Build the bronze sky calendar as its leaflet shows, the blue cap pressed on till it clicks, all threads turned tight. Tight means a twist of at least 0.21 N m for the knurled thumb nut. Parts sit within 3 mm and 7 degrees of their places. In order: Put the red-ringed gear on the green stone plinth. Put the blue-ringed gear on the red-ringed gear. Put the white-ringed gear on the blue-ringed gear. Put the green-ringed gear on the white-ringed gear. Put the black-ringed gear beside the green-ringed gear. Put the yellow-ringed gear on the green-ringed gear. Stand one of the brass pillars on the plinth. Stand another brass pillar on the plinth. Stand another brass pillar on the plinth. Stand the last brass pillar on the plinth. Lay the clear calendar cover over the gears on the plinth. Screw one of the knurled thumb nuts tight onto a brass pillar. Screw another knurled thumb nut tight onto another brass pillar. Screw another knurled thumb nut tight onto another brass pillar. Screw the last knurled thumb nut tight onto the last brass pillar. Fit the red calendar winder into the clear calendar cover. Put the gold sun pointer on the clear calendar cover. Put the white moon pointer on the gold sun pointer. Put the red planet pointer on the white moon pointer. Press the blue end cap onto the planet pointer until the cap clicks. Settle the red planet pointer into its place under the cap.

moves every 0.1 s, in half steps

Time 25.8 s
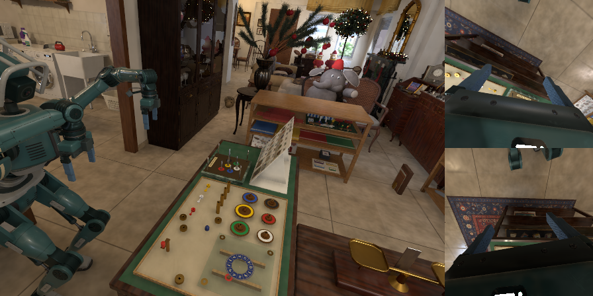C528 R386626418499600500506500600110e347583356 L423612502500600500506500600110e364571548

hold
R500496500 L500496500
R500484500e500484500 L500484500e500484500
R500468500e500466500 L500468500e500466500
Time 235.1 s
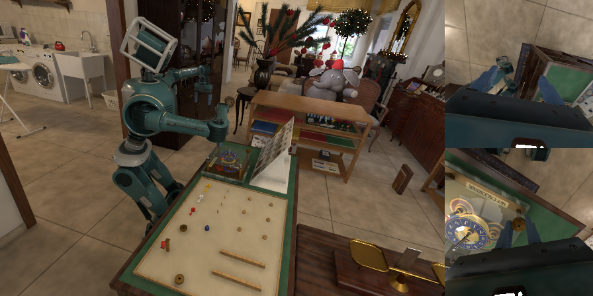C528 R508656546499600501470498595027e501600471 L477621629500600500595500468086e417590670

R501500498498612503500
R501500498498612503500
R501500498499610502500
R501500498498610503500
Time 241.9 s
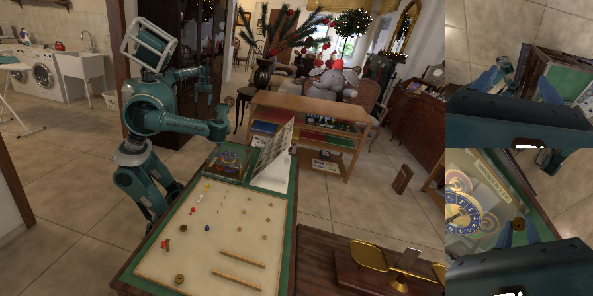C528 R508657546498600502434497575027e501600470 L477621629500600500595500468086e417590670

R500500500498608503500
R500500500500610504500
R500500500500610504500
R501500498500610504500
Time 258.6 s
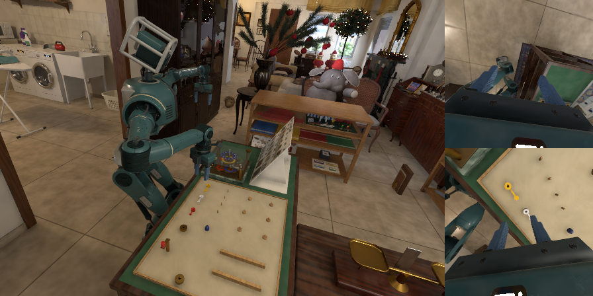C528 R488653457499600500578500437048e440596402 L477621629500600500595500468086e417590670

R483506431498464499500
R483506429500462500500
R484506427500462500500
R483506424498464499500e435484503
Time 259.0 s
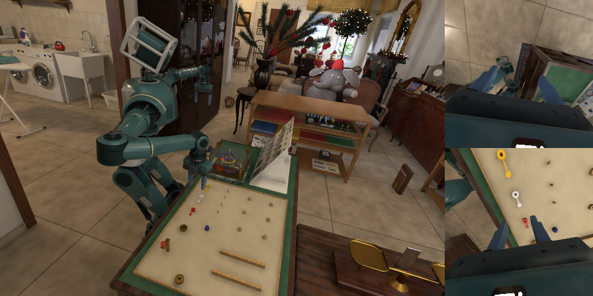C528 R485655443500600500591500458048e424590400 L477621629500600500595500468086e417590670

R481506423498464499500e436488505
R482508419500462500500
R479510415500462500500
R478514409500464500500
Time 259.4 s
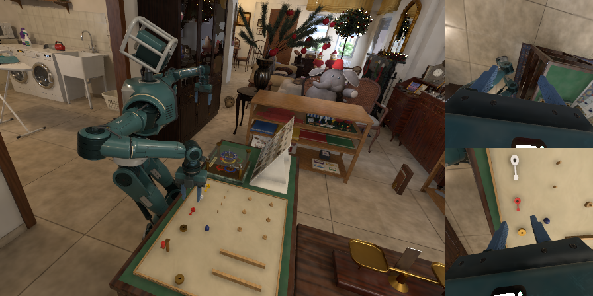C528 R480657423500600500599500488048e410587402 L477621629500600500595500468086e417590670

R478520405500466500500
R480534413497468501500
R486548435498474499500e489502503
R493546461500482500500
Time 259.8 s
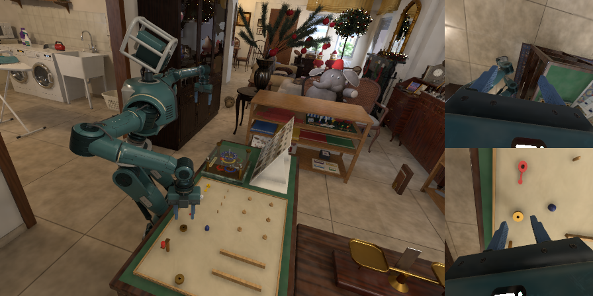C528 R476665406500600500600500509048e405585403 L477622629500600500595500468086e417590670

R498532485
R499520497
R500510500
hold
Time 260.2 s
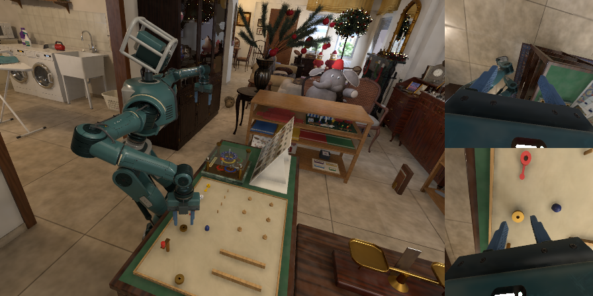C528 R476669405500600500599500511048e406586403 L477621629500600500595500468086e417590670

hold
hold
R500502500
hold
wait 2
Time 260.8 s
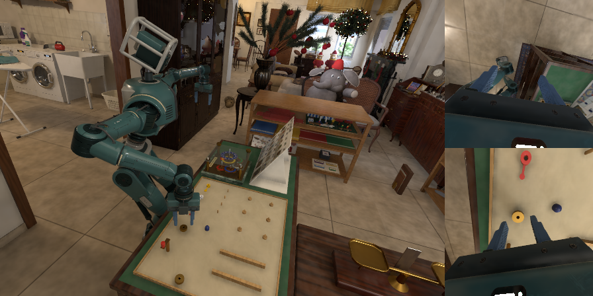C528 R476669405500600500599500511048e406586403 L477621629500600500595500468086e417590670

R499506502
R498514503
R498526503500498500500
R501534503
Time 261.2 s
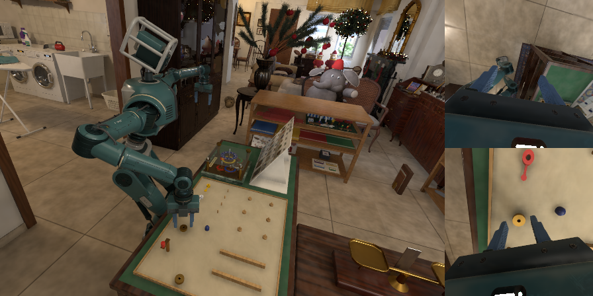C528 R475673405500600500599500512048e407586402 L477621629500600500595500468086e417590670

R501530503
R500520500
R498510499
hold
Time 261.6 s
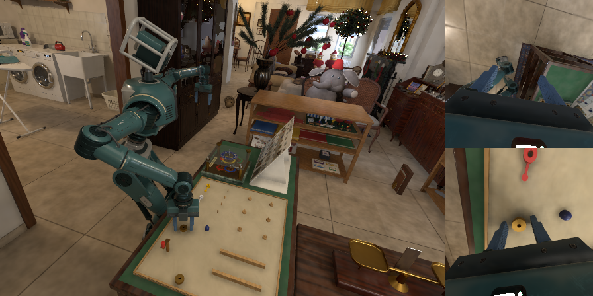C528 R475677406500600500599500512048e410586402 L477621629500600500595500468086e417590670

hold
R500500500500500500460
R500500500500500500460
R500500500500500500460
R502500501500500500465
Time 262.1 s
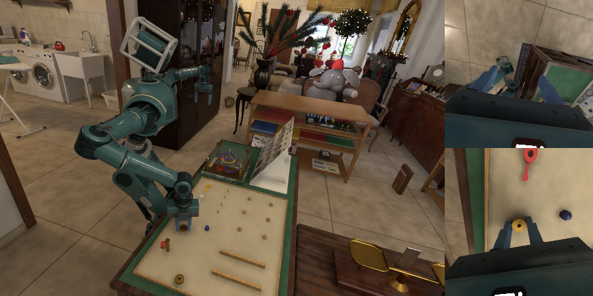C528 R475677406500600500599500512027e409586402 L477621629500600500595500468086e417590670

hold
hold
R500498500
R500488500
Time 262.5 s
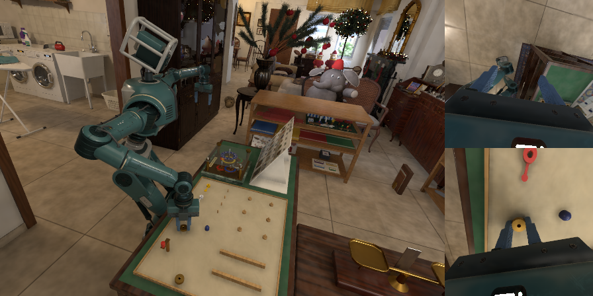C528 R475677406500600500599500512026e410586402 L477621629500600500595500468086e417590670

R501476503500498500500
R511460516500490500500
R526448534500478500500
R542450558500464500500
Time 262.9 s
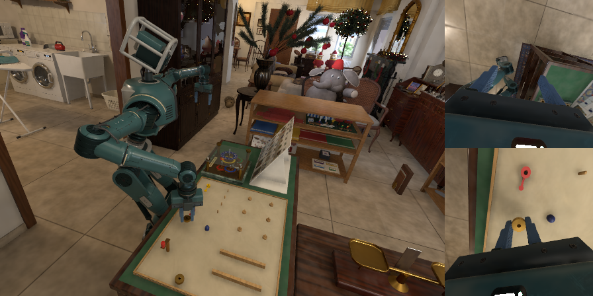C528 R479668411500600500597500524026e409586402 L477621629500600500595500468086e417590670

R556458581500452500500
R565464593499440502500
R568470593499434502500
R568472596500428500500
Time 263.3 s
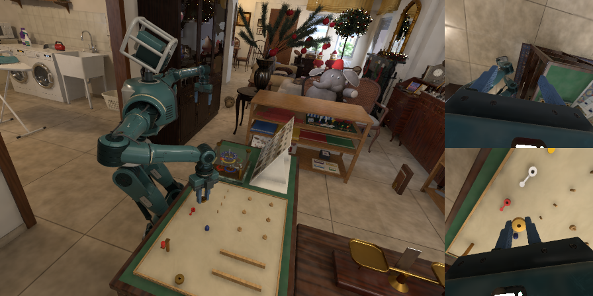C528 R494660431499600500575501566026e424591400 L477621629500600500595500468086e417590670

R568474596500424500500
R567474594500422500500
R568474596500418500500e614522528
R568474596500420500500e610510534
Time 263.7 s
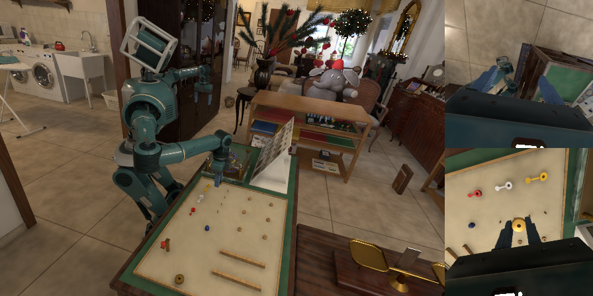C528 R509654453499600499524501597026e448597404 L477621629500600500595500468086e417590670

R569474594500424500500
R568472596500424500500
R568472596500428500500
R567476594501436498500
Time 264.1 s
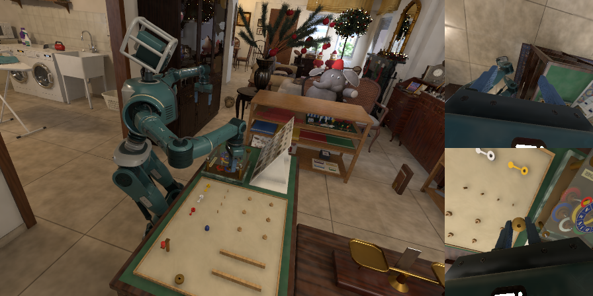C528 R524648474499600499468500595026e472599416 L477621629500600500595500468086e418590670

R566482592501444498500
R559494580498456499500
R546508563498470499500
R525516536501482498500
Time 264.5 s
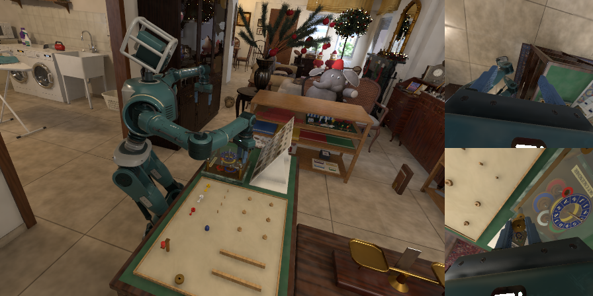C528 R535648490499600498441501581026e487599432 L477622629500600500595500468086e418590670

R508518510
R501514498
R501508498
R500504500
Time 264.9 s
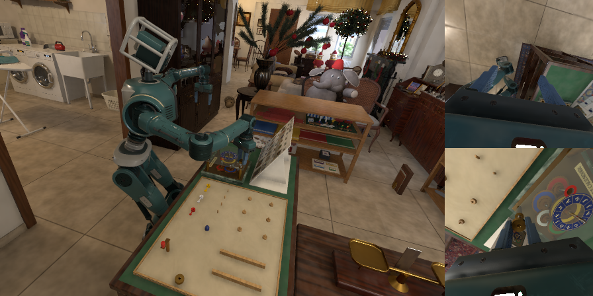C528 R536651490500600499440501580026e488600433 L477621629500600500595500468086e417590670

hold
hold
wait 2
R500504500
R500508500500498500500
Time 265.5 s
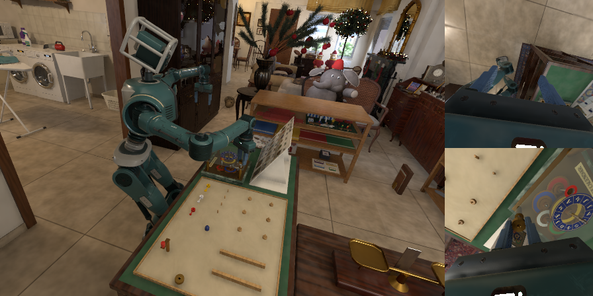C528 R535651490500600499440501580026e488601433 L477621629500600500595500468086e417590670

R497510501502498501500
R497510501
R500510500
R500510500499500502500
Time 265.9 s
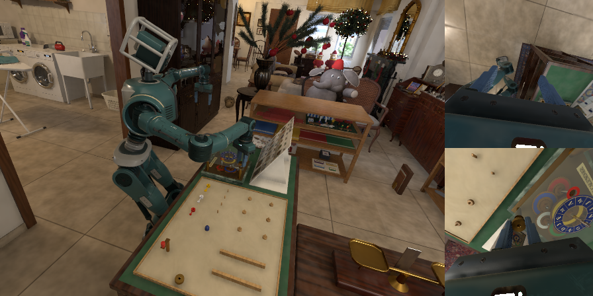C528 R535654491499600500440500580026e487602433 L477621629500600500595500468086e417590670

R500510500
R500510500
R500510500
R500508500
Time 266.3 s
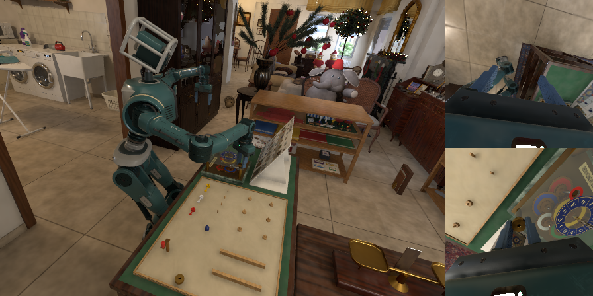C528 R535656491499600499440500580026e487603433 L477621629500600500595500468086e417590670

R500506500
hold
hold
R498502499500508500500
R498504499500542500500
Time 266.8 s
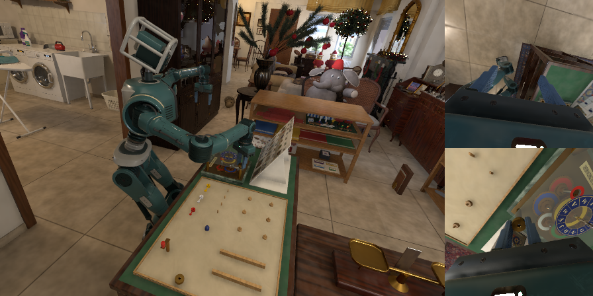C528 R535656491499600499442500581026e487603433 L477621629500600500595500468086e417590670

R498504499500578500500
R498502499500592500500
R498502499499594502500
R498504499499594502500
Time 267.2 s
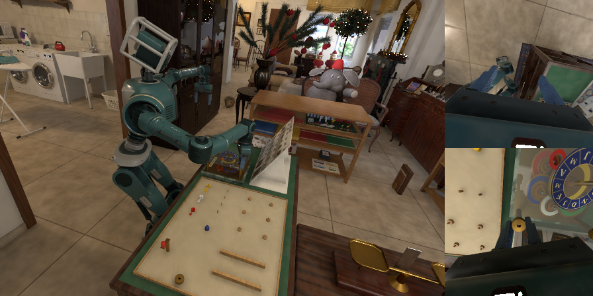C528 R535656491499600500502500600026e487604434 L477622629500600500595500468086e417590670

R498504499500594500500
R498502499499594502500
R498502499499594502500
R499504497499596502500
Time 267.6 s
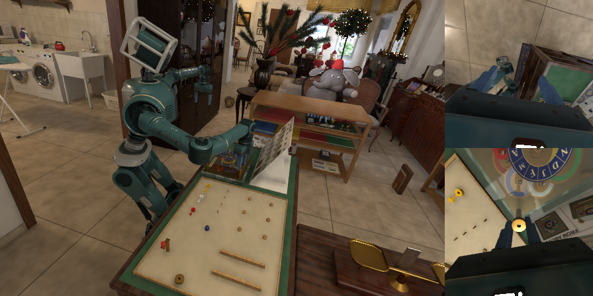C528 R535656491499600500567501575026e487605434 L477621629500600500595500468086e417590670

R499504497499594502500
R499502497499594502500
R498502496499594502500
R498504496499596502500
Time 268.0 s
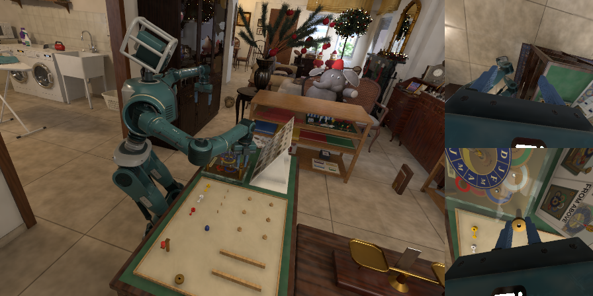C528 R535656491499600500598501521026e487606434 L477621629500600500595500468086e417590670

R498504496499594502500
R498504496499594502500
R498504496499594502500
R497502498498596503500
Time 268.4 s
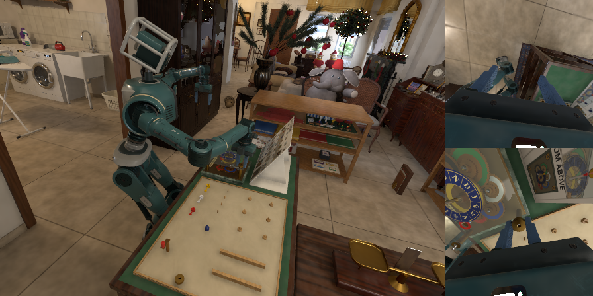C528 R536656491500600500583500445026e487608434 L477622629500600500595500468086e417590670

R497504498498594503500
R497504498499594502500
R497504498499594502500
R497502498501594503500
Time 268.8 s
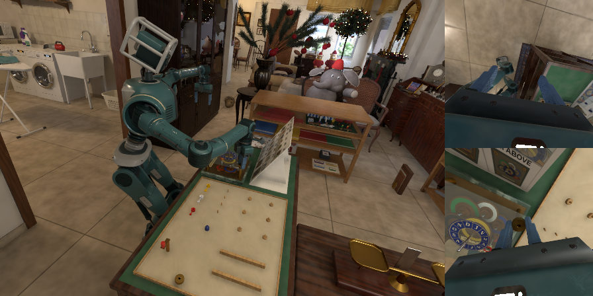C528 R536656491499600499526499403026e487609435 L477621629500600500595500468086e417590670

R497502498501594503500
R497504498499594502500
R497504498499594502500
R497504498499594502500
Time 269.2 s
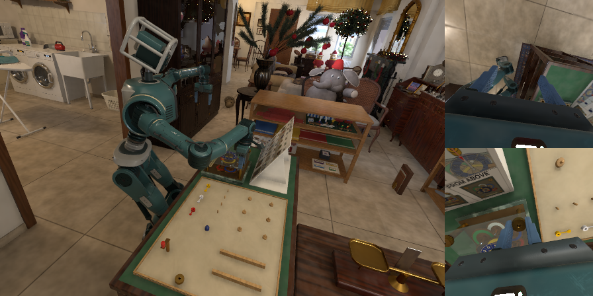C528 R536656491499600499457499410026e487611435 L477621629500600500595500468086e417590670

R497502498499594502500
R497504498501594503500
R497504498499594502500
R497502498499594502500
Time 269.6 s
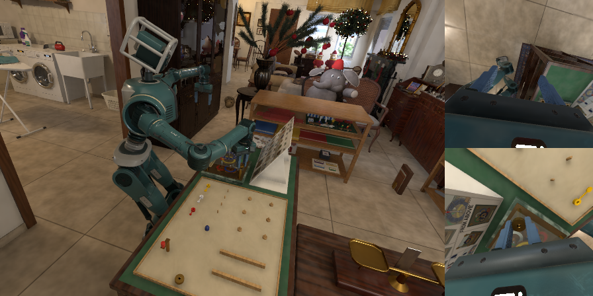C528 R535656491499600500408499460026e487613435 L477621629500600500595500468086e417590670

R497502498499594502500
R498504499499594502500
R498504499501590503500
R498504499501558503500
